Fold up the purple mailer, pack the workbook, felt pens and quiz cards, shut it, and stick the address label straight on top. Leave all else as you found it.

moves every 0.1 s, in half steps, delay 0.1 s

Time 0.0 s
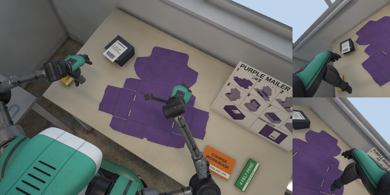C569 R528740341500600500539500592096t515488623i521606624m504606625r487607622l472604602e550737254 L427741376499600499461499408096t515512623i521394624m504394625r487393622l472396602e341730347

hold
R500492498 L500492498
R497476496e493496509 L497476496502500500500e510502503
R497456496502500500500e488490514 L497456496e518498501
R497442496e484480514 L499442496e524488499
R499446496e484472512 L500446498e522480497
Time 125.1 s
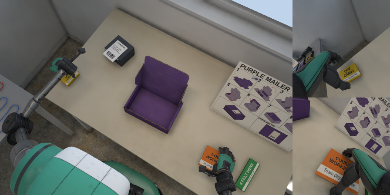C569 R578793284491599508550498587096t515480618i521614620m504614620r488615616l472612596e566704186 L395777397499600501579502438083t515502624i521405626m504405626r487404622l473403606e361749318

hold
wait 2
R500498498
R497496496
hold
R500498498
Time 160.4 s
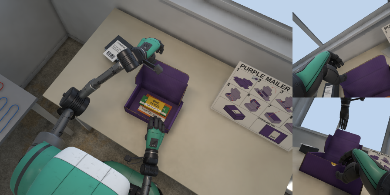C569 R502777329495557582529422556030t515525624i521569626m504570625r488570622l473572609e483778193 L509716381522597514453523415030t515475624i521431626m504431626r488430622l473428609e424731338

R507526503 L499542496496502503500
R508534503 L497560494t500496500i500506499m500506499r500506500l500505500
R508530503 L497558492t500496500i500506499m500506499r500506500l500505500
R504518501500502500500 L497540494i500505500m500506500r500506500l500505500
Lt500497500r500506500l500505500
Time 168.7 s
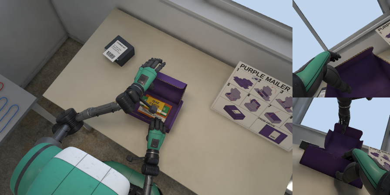C569 R504784329496557582529422555030t515525624i521569625m504570625r488570622l473572609e486779193 L510735368537582545462557427096t515513623i521395624m504394625r488393622l472395602e413759326

L505502503481500509500
L500500502481500509500
Ri501499500 L500500502483500510500
L500502502483500510500
L502502502481500509500e510472517
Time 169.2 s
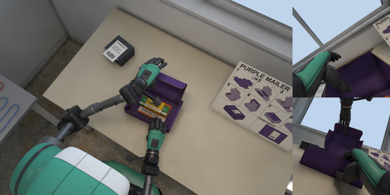C569 R504784329496557582529422555030t515525624i521569625m504570625r488570622l473572609e486779193 L511736369529591531458541419096t515513623i521395624m504394625r488393622l472395602e419755327

L502502502481500509500e503464524
Rl499498501 L500502502483500509500
L498506498483500509500e506478511
L497508496485500508500
L495510495487500508500e497484510
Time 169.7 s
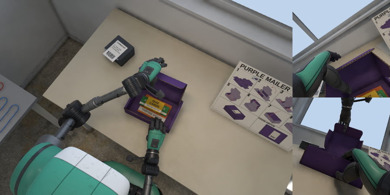C569 R504784329496557582529422555030t515525624i521569625m504570625r488570622l472572610e486779193 L511738368522596516455524414096t515513623i521395624m504394625r488393622l472395602e422749331

Rl500498500 L497514490489500506500e495488509
L495516491489500506500e497492507
Ri499500500 L495516491489500506500
L497510494
Rl499498499 L500504498496500503500
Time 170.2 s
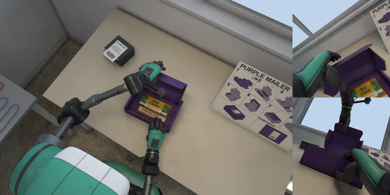C569 R504784329496557582529422556030t515525624i521569625m504570625r488570622l472572610e486779193 L509741366516598505454513412096t515513623i521395624m504394625r488393622l472395602e421746333

hold
Rl499498499
Rl500498500
hold
Ri501500499l500498500
hold
Ri501500500l500498501
hold
Rl500499501
hold
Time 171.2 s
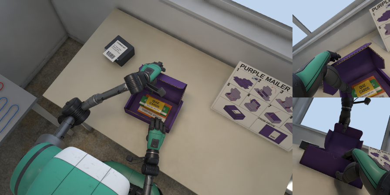C569 R504784329496557582529422556030t515525624i522570625m504570625r488570622l473572610e486779193 L509742366515599504454511412096t515513623i521395624m504394625r488393622l472395602e422746333

hold
hold
Rl499497500
hold
Rl499497499
hold
hold
hold
Ri499500500l500498500
hold
hold
hold
hold
Rl500499501
hold
hold
hold
hold
hold
Rl499498500
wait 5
Rl499498500
hold
hold
hold
hold
Rl499498500
hold
hold
Rl499498500
Rl498498501
L499500496
R500506500 L489504479502500498500
R500510500 L478508461504500497500
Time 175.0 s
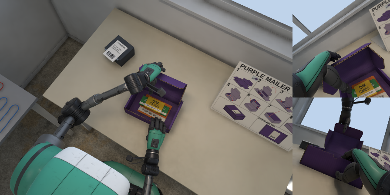C569 R504784329496557582529422556030t515525624i521570625m504570625r488570622l470572610e486779193 L509742365516599504454511412096t515513623i521395624m504394625r488393622l472395602e422746333

Rl500497500 L470510448506500497500
Rl499497500 L472510445
L472514445498500502500
Rl499496499 L474514449491500505500
Rl499496499 L477512453479500511500
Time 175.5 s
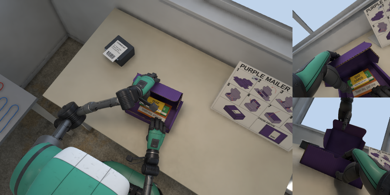C569 R504785329496557582529422556030t515525624i521570625m504570625r488570622l470572610e487779193 L502744352517598506454514412096t515513623i521393623m504394625r488393622l472395602e416753330

Rl498496500 L480506460470500516500i499502501e517486506
L488498473464500519500i499503501e517462520
Ri501499500 L494492487463500522500r500501500e514444530
L499488496461500522500m500502501e509432535
Rl498496500 L500488500462500520500e503430534
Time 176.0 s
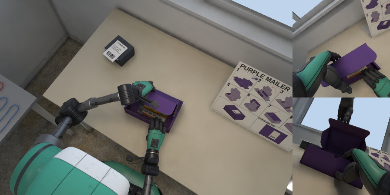C569 R504785329497557582529422556030t515525624i521569625m504570625r488570622l469571609e486779193 L498744344503598480455484412096t515513623i521394624m504392625r488393622l472395602e418748333

L500490500475500512500i500502500m500502501e499452520
hold
Rl499496500 Li501501500m500503500
Li501504501
Rt500499501 Li501506502
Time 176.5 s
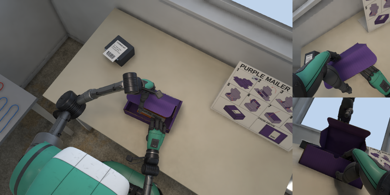C569 R504784329497557582528422556030t515525624i522569625m504570625r488570622l468570609e487778193 L497743343496594466456468416096t515513623i521396624m504394625r488393622l472395602e419738337

Li500507502
Li500507503
Li500507502
Li500505501m500499500
Li500503500m500498500
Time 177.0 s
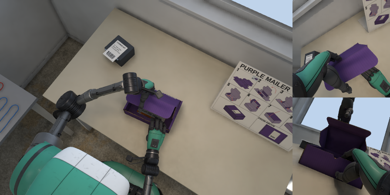C569 R504784329497557582528422556031t515524625i522569625m504570625r488570622l468570609e486778193 L497743343496594467456468416096t515512623i521402626m504395625r488393622l472395602e419738337

R500508500t499501500 Li500501500
Li500503501
hold
Rt500501499
Li500502500
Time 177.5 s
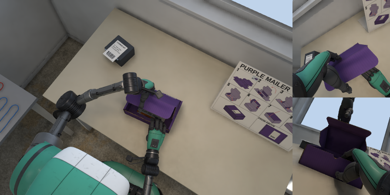C569 R504784329497557582529422556030t515524625i522569625m504570625r488570622l468570609e486778193 L498743343496594467456468416096t515512623i521402626m504394625r488393622l472395602e419738337

Li500501500
Rl500497501
Li500503501
hold
Rl500497500 Li500502500
Li500501500
hold
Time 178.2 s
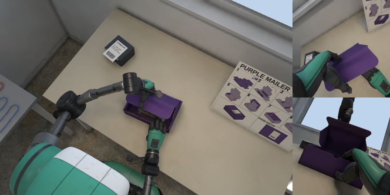C569 R504784329497557582528422556030t515524624i522569625m504570625r488570622l468571610e487778193 L498743343496594467456468416096t515512623i521402626m504394625r488393622l472395602e419738337

Li499500500
Rt500501500 Li500501500
hold
Rl499497499
Li500503501
Rt500500501
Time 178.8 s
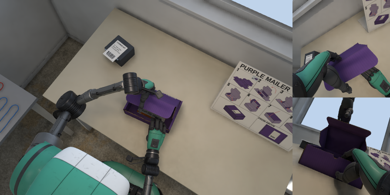C569 R504784329496557582528422556030t515524624i522569625m504570625r488570622l469570610e487778193 L498743343496594467456468416096t515512623i521400625m504394625r488393622l472395602e419738337

Li500504501
Li500505501
hold
hold
hold
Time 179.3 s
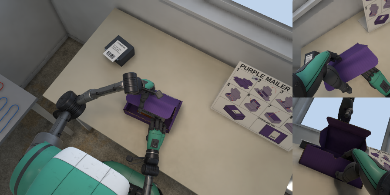C569 R504785329497557582529422556030t515524625i522569625m504570625r488570622l468570609e486778193 L498743343496594467456468416096t515512623i521402626m504394625r488393622l472395602e419738337

Rt500500499l499498501
hold
Li500504501
hold
hold
Rl500496500
hold
Li500502500
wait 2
Rt499501500
hold
Rl499497499
hold
Li500503501
Rt500501500
Rl499497500
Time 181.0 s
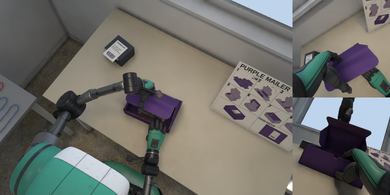C569 R504785329497557582529422556030t515524624i522569625m504570625r488570622l468570609e486778193 L498743343496594466456468416096t515512623i521403626m504394625r488393622l472395602e419738337

hold
hold
hold
Li500502500
Rl500497501
hold
Rl500498501
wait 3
Rt500501500
Li500503501
hold
Rl499497499
hold
Rl499497499
Li500502500
